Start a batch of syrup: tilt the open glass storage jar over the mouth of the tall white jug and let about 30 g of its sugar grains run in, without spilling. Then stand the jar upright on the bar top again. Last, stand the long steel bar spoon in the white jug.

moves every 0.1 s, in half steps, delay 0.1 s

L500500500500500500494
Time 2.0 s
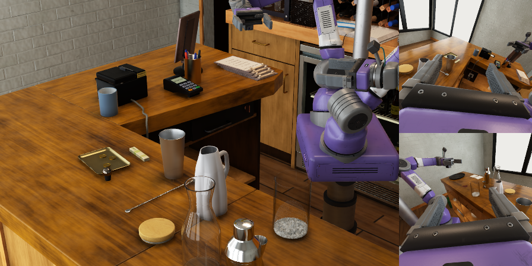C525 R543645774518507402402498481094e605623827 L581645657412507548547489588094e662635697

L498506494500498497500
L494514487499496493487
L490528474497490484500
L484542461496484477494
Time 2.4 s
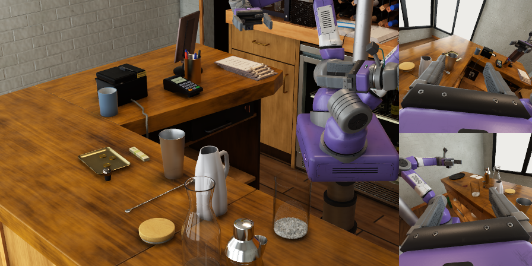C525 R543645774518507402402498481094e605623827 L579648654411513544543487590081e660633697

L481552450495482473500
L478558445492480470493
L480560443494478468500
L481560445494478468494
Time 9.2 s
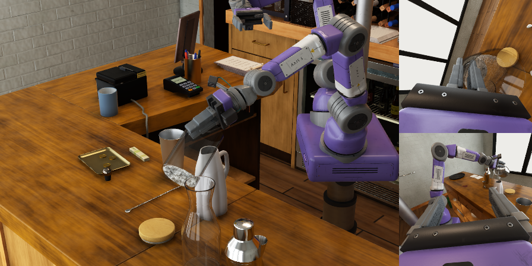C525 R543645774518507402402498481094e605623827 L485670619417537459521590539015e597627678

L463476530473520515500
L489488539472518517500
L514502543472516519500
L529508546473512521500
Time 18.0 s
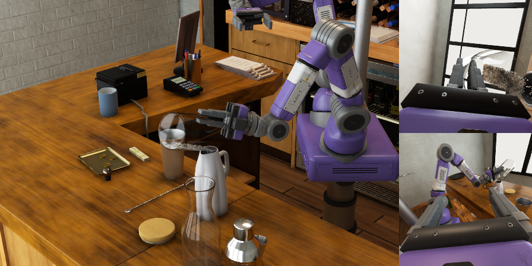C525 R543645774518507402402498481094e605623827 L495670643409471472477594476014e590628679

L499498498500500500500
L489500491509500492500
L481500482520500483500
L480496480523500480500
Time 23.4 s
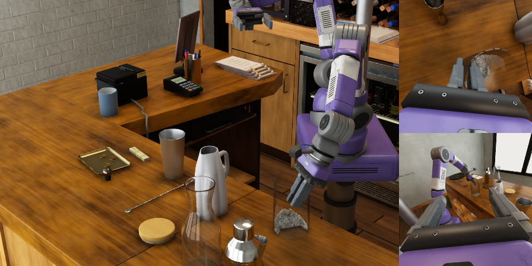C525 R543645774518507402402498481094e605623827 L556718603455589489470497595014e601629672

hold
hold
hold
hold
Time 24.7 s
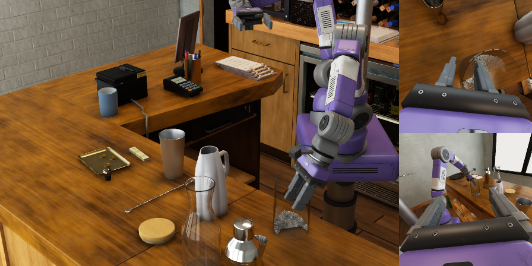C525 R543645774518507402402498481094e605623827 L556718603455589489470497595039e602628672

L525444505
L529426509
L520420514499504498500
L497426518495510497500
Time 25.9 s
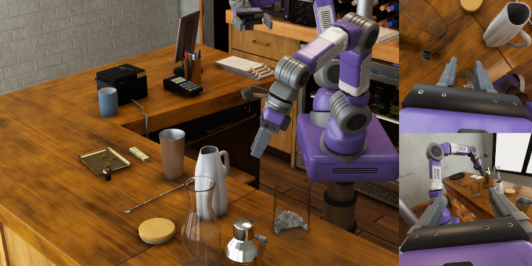C525 R543645774518507402402498481094e605623827 L526686619461591487513519597036e604625678

L400470537484532490500
L400472537485532492500
L407478533483532493500
L417488527483532493500
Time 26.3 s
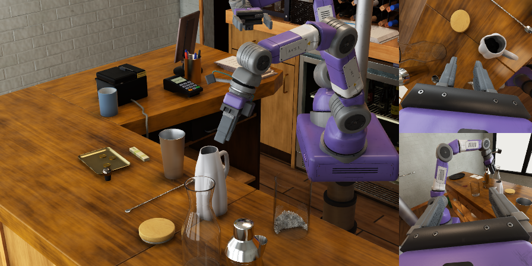C525 R543645774518507402402498481094e605623827 L505680627464592485537529588036e588629679

L433502524483532493500
L448514516482532492500
L458522513484532490500
L462526512484532490497
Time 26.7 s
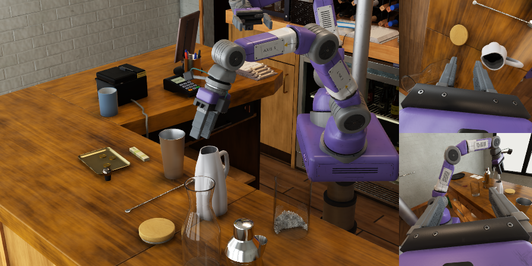C525 R543645774518507402402498481094e605623827 L493682631466592482559536572036e577634680

L465528512482534492497
L464528513482534492500
L464528513482532492500
L462528512484532490500
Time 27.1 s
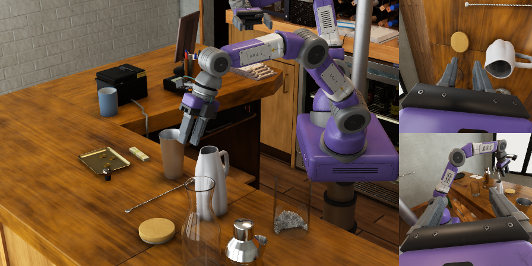C525 R543645774518507402402498481094e605623827 L485688634467592478577539550033e571637681

L462528512485534492500
L462528512482534492500
L462526512482532492500
L462526514484532490500
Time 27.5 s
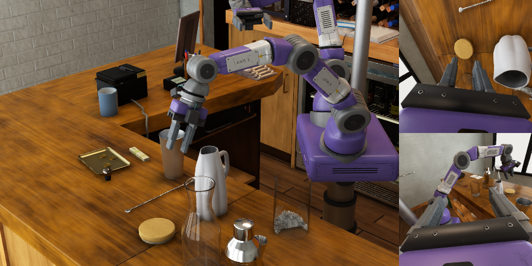C525 R543645774518507402402498481094e605623827 L477694637468591475589538524033e564642682

L462528512484534490500
L462528512482534492500
L462526512483532493500
L461526513483532493500
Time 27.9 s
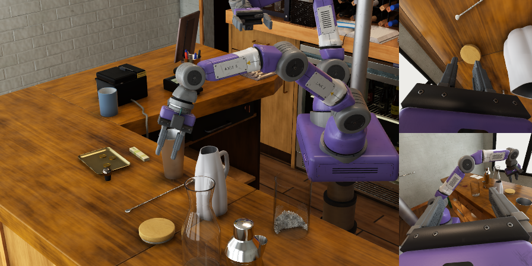C525 R543645774518507402402498481094e605623827 L468700639467590472594534496033e558648683

L462528512484534490500
L462528512484534490500
L462526512482532492500
L462528512482532492500
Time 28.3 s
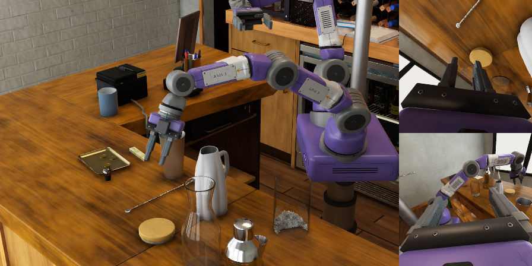C525 R543645774518507402402498481094e605623827 L460706642466589469592525469033e551655684

L461530513482534492500
L461538513484534490500
L461554513484532490500
L462572512482532492500
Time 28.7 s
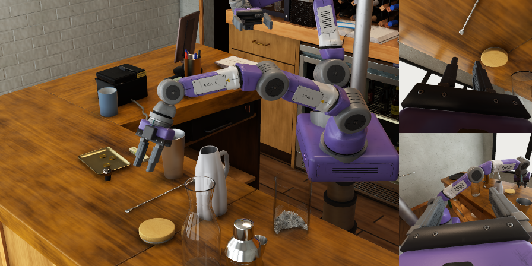C525 R543645774518507402402498481094e605623827 L452715645464587466582513445033e545665686

L465580512483532493500
L468580512486530493500
L475564508489522494500
L483542504492514497500
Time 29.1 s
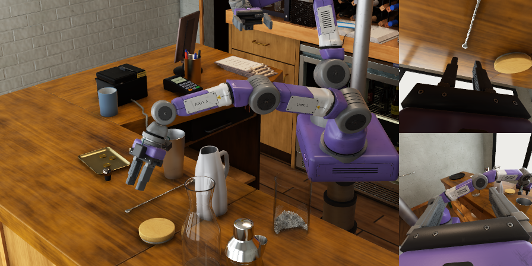C525 R543645774518507402402498481094e605623827 L445731647461585465569502428033e540676687

L491518502
L498504501
hold
hold
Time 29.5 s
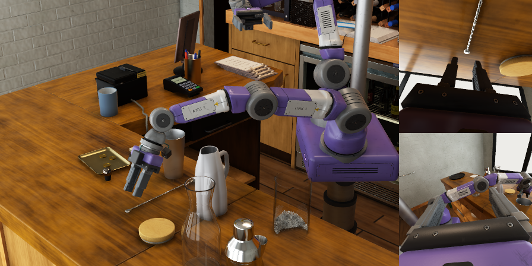C525 R543645774518507402402498481094e605623827 L444734647461585464567500426033e539678688

L500516500500500500495
L502534499
L503548497
L502548499
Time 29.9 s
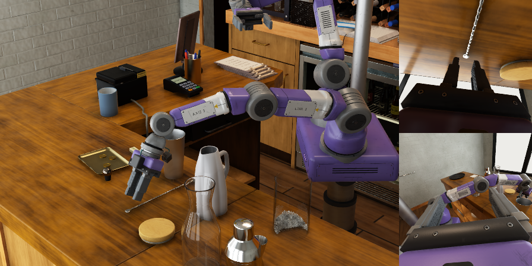C525 R543645774518507402402498481094e605623827 L444740647461585464567500426028e539680687

L502536499
L500520500
L500508500
L500504500
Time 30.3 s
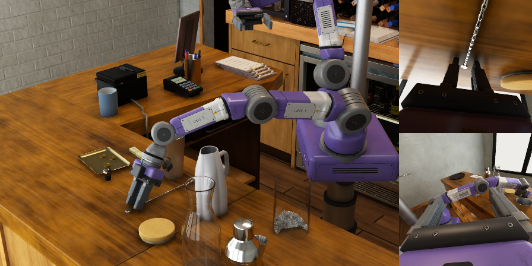C525 R543645774518507402402498481094e605623827 L444745647460585464567500426028e539681687

hold
hold
L500504500500498500471
hold
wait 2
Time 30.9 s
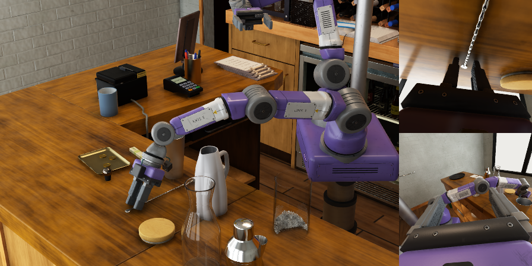C525 R543645774518507402402498481094e605623827 L444745647461584464568500426025e539681688

hold
hold
hold
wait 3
L502490499
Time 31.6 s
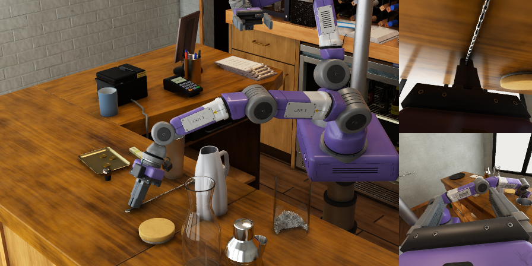C525 R543645774518507402402498481094e605623827 L444745647461584464568500426003e539681688

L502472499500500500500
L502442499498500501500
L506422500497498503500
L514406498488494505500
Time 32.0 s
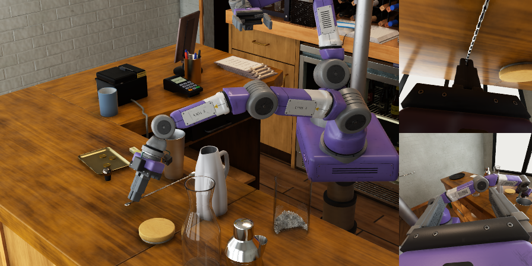C525 R543645774518507402402498481094e605623827 L445734647460584463568500427003e540674688

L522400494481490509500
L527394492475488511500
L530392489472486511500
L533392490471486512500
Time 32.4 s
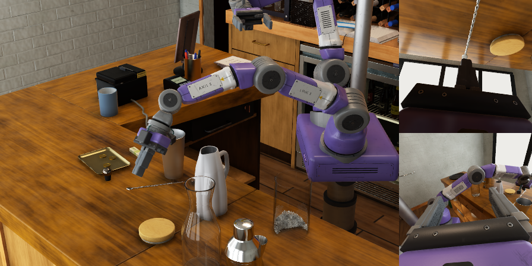C525 R543645774518507402402498481094e605623827 L451712645458573446574493433000e547656696

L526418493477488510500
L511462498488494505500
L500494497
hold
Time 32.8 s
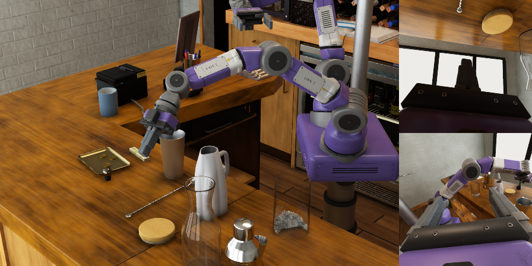C525 R543645774518507402402498481094e605623827 L454701644457564436578490438000e550650701

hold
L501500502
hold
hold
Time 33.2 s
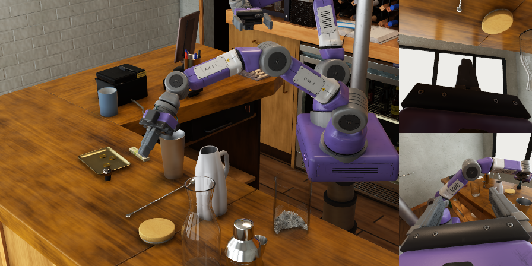C525 R543645774518507402402498481094e605623827 L454701644458564436578490438000e550650701

hold
hold
L498514501506502498511
L498532504510502494523
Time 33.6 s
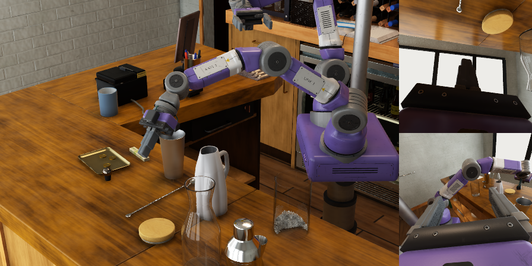C525 R543645774518507402402498481094e605623827 L454702644458566438577491437000e550650700

L494556505518504490500
L491572508524504487532
L494580508527506485500
L492580509527506485500
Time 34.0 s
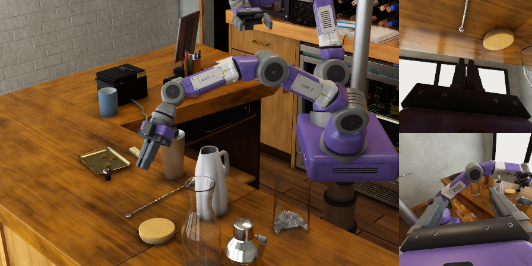C525 R543645774518507402402498481094e605623827 L452716646463578450575494434022e546658694

L494578508528506486500
L495574510526506488500
L495558507521504490500
L497540505513502494500
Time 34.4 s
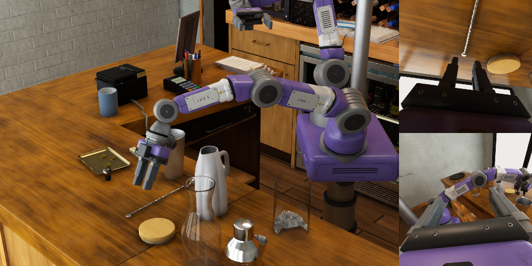C525 R543645774518507402402498481094e605623827 L451731648469589467572499430032e541672687

L498520504507502496500
hold
L500500500
hold
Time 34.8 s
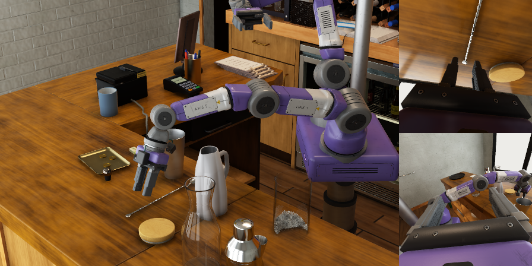C525 R543645774518507402402498481094e605623827 L451734648470591470571500430032e540676686

L499502498500500500497
L496510495
L493522492500500500496
L491536487
L490544485500498500500
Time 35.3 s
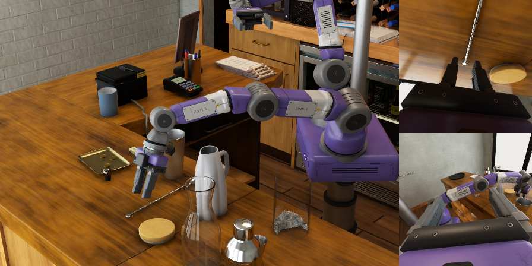C525 R543645774518507402402498481094e605623827 L450737647470591470571500430032e539683686

L492538488e490580501
L498528494e494550502
L499518498e502512499
L500512500e504486499
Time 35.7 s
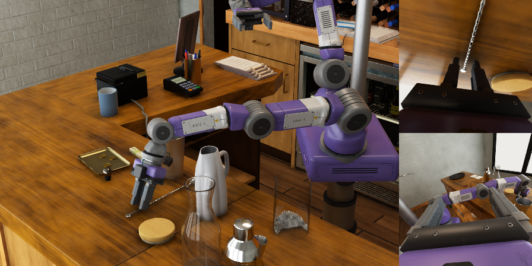C525 R543645774518507402402498481094e605623827 L449745645471591470572500430028e537694686

hold
hold
hold
hold
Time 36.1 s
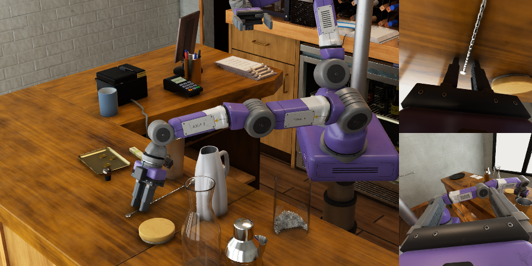C525 R543645774518507402402498481094e605623827 L449745645470591470572500430028e537692686

L500504500500500500472
hold
hold
hold
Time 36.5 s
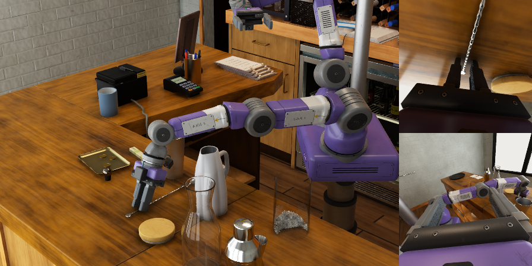C525 R543645774518507402402498481094e605623827 L449745644470591469572500431007e538691686

hold
hold
hold
hold
L500492497497498503500
